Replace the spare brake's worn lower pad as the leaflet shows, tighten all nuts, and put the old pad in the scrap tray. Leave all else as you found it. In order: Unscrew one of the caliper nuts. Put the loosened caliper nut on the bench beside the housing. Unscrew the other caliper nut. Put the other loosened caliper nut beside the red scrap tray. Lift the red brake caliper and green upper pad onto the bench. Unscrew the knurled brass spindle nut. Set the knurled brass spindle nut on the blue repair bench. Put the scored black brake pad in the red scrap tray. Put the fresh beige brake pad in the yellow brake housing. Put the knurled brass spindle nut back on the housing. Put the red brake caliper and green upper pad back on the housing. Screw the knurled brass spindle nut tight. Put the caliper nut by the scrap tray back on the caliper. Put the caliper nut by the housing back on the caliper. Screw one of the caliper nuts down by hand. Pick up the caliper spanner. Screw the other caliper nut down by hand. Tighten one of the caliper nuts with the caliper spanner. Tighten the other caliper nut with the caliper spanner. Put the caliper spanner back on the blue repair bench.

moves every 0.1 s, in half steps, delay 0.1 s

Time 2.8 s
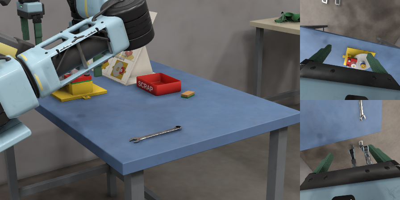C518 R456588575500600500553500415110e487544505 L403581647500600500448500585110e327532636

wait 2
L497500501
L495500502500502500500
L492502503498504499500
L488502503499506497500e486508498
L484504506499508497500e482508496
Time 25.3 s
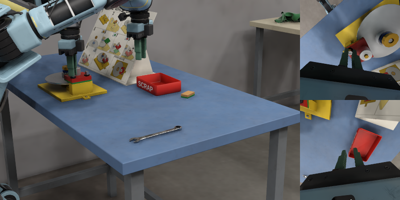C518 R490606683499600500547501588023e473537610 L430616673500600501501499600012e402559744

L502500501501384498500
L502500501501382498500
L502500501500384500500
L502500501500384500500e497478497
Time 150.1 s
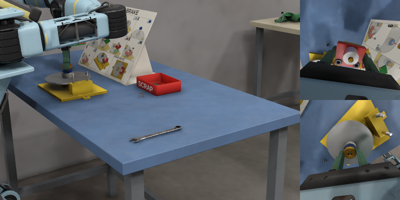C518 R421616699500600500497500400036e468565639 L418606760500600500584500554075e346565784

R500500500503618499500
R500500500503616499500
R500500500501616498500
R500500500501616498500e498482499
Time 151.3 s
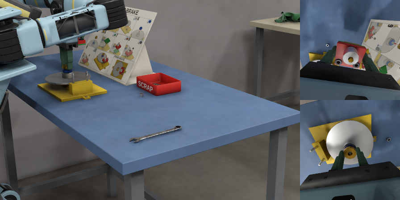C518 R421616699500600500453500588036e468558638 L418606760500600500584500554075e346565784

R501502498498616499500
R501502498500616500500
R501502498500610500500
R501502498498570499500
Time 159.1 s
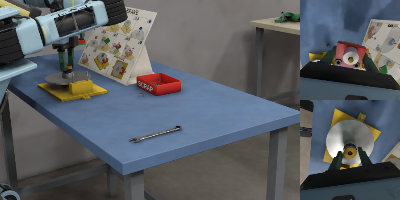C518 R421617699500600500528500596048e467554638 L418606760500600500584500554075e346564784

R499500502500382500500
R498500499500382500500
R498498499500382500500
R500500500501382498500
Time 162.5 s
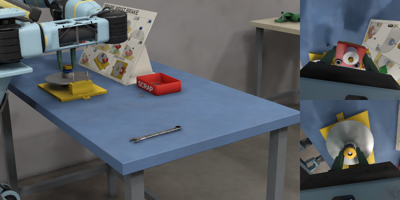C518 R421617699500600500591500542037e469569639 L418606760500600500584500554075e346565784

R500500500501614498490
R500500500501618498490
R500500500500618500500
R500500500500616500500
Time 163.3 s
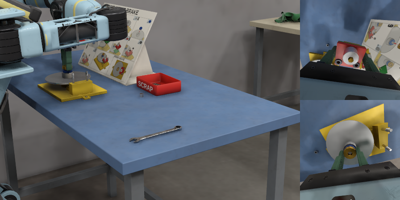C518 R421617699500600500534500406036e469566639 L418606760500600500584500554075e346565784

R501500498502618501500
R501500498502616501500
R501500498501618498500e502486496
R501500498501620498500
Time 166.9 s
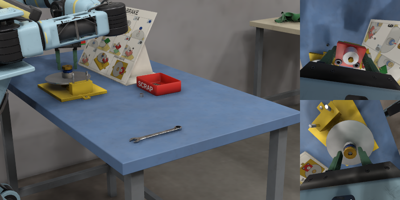C518 R421617699500600500406500467048e468563638 L418606760500600500584500554075e346564784

R498500499500392500500
R498500499500392500500
R500500500500392500500
R500500500500400500500
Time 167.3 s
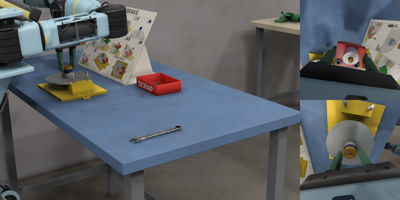C518 R421617699500600500450500414048e469565639 L418606760500600500584500554075e346565784

R500500500500438500500
R501500498500476500500
hold
hold
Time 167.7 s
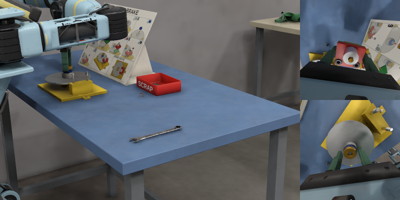C518 R421617699500600500496500400048e469566638 L418606760500600500584500554075e346565784

R498500499500502500460
R498500499500502500460
R500500500500500500460
R500500500498500499490
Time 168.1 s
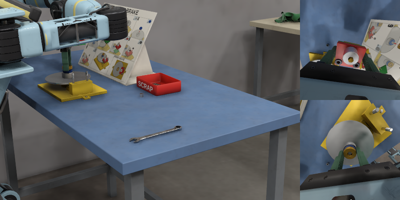C518 R421617699500600500496500400037e469566638 L418606760500600500584500554075e346565784

R500500500498508499490e500492500
R500500500500546500490e501490498
R500500500500588500500
R500500500500608500500
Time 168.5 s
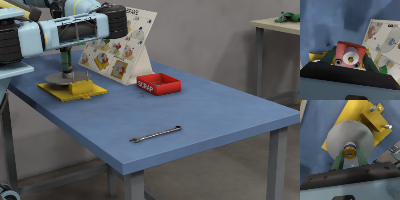C518 R421617699500600500481500402036e469565639 L418606760500600500584500554075e346565784

R500500500500612500500
R500500500500612500500
R500500500500612500500e498484499
R500500500501612498500
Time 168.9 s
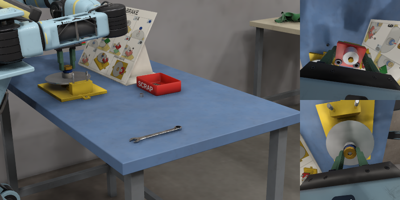C518 R421617699500600500415500447036e468564639 L418606760500600500584500554075e346565784

R500500500501612498500
R500500500501612498500
R500500500501612498500
R500500500501610498500
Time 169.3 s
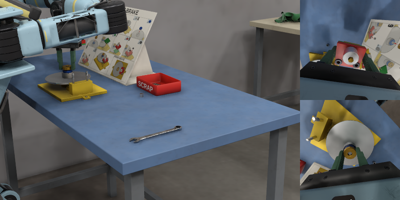C518 R421617699500600500404500528036e468561638 L418606760500600500584500554075e346564784

R500500500501610498500
R502500501501612498500e498484499
R503500499500612500500
R503500499500612500500
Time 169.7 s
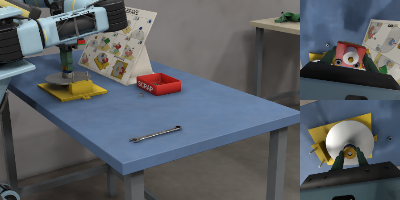C518 R421617699500600500465500594036e468558638 L418606760500600500584500554075e346565784

R503500499500608500500
R501500498501584498500
R501500498501556498500e500488500
R501500498500530500500
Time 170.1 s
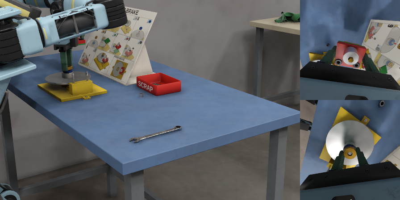C518 R421618699500600500531500595036e468556638 L418606760500600500584500554075e346565784

hold
hold
R501500498501506498515
R501500498501506498512
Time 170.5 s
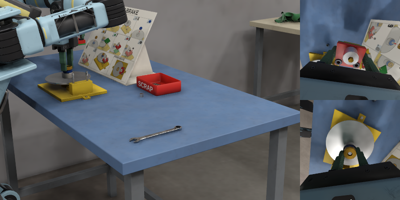C518 R421618699500600500537500593039e467556638 L418606760500600500584500554075e346565784

R500500500500504500500
R500500500
R500498500
R500490500
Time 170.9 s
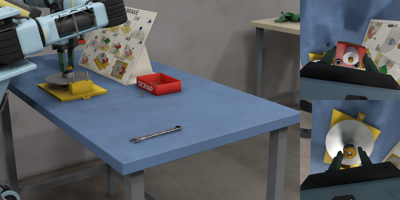C518 R421618699500600500540500592048e467556638 L418606760500600500584500554075e346565784

R500482500
R500468500
R506458496500496500500
R533456484500470500500
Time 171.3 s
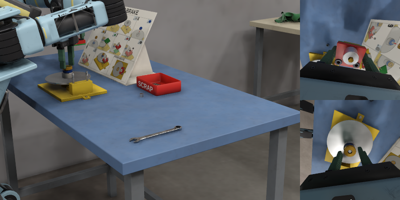C518 R421614699500600500540500592048e467554638 L418606760500600500584500554075e346565784

R563464471500444500500 L502496496
R584478463500432500500 L504496482
R594494456500428500500 L506496461
R594500454498428499500 L512498433
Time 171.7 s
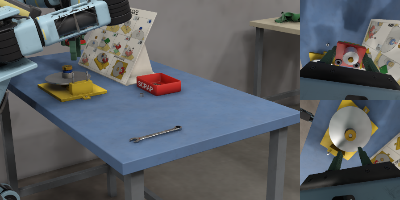C518 R433606694500600500506500600048e472553628 L418606759500600500584500554075e347564784

R596500455498428499500 L515498411
R595500457500428500500 L514496397e558488482
R595500457500428500500e514512432 L515496395e566482474
R595500457498426499500 L515496395
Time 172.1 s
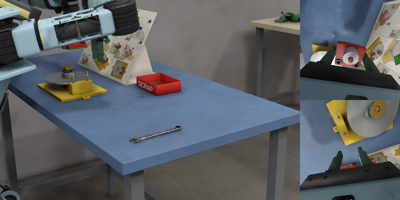C518 R454606685500600500454500589048e478558612 L421606741500600500584499554075e357563781

R595502457500426500500 L516494394
R594514456500428500500 L516498394
R590522459501430498500 L516496394
R579542465499430497500 L516496394e574486445
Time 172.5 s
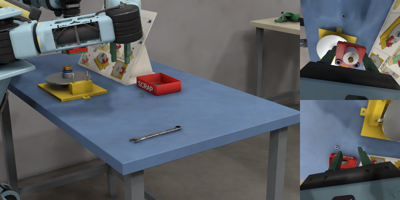C518 R475607676500600500415500553048e480561599 L425606719500600501584500554075e373561774

R566558470498432499500 L516496394e573484438
R542566479500440500500 L516498398e567486436
R522564490500450500500 L515502402e561492435
R511546496501466498500 L510510422e548502445
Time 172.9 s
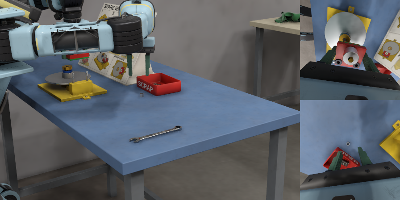C518 R489619669500600500400500506048e481568593 L429606696500600501584500554075e389559760

R503532499501476498500 L508520442e533506460
L505524469
R499504502500496500500 L501518492
L499514502
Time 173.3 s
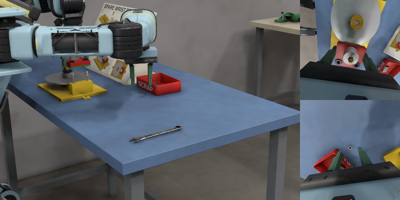C518 R490626669501600500401501487048e481571592 L432611682500600501584499554075e398560751

L499506502
L500502500
hold
hold
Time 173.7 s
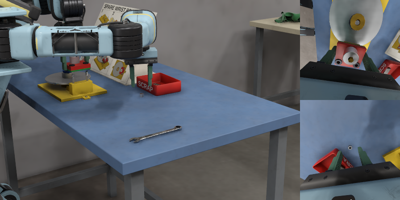C518 R490626669500600500401500486048e481571592 L432613683500600501584499554075e398561751

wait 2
R500512500500504500478 L500498500
R500524500500510500500 L500502500
R498534499500512500500 L500508500
R497536501500512500500 L500512500
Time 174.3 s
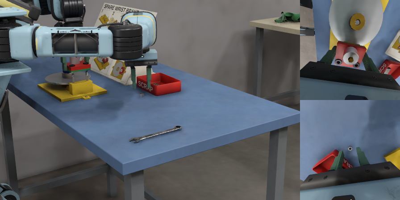C518 R490630669501600500400501491027e481573592 L432613683500600501584499554075e398562751

R497528501500510500500 L500512500
R500518500500508500500 L500510500
R500510500
L498500499
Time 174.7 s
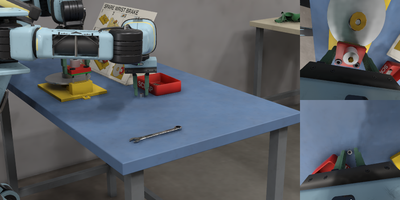C518 R490635669500600500400500498026e481575593 L432616683500600501584499554075e398563751

hold
hold
hold
R500498500500500500474
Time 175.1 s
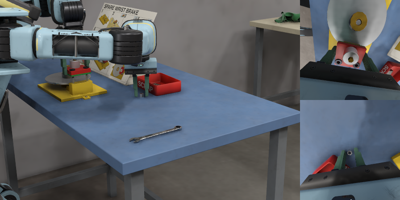C518 R490635669500600500400500498026e481575593 L431617683500600501584499554075e398564751

hold
R500500500
hold
R500490500 L500506500
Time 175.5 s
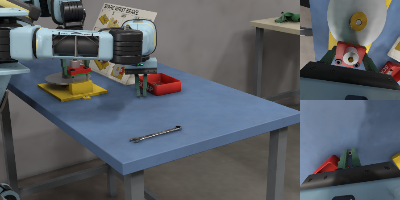C518 R490635669500600500400500498012e481575593 L431617683500600501584499554075e398564751

R500472500 L500522500
R500460500502480501500 L500532500
R500464500500442500500 L500528500497500501500
R500470500500414500500 L500518500
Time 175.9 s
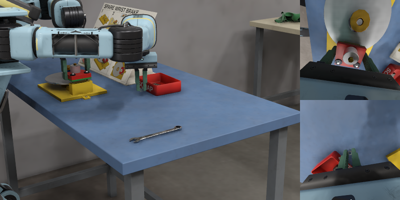C518 R490629669500600500401500486012e481573592 L432622683500600501584500554075e398566751

R500472500500404500500 L500506500500500500500
R500470500500402500500
R500470500497402501500
R500472500497402501500e501480503
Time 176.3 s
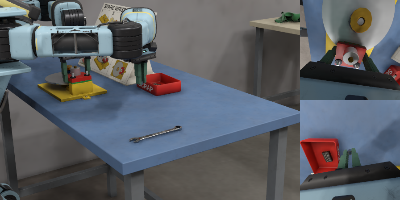C518 R490623669500600500435501424012e481571592 L432623683500600501584499554075e398568751

R500472500500402500500 Le498496504
R500470500500402500500
R502466501500402500500
R500472500499404502500 L498500499
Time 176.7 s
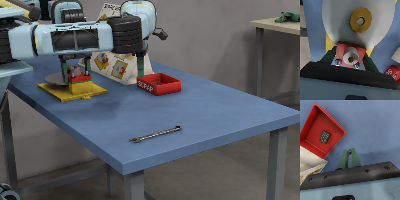C518 R490616669501600500502500400012e481567592 L432623683500600501584500554075e398567752

R500470500499402502500
R500472500498404499500
R500474500498410499500
R500478500500422500500
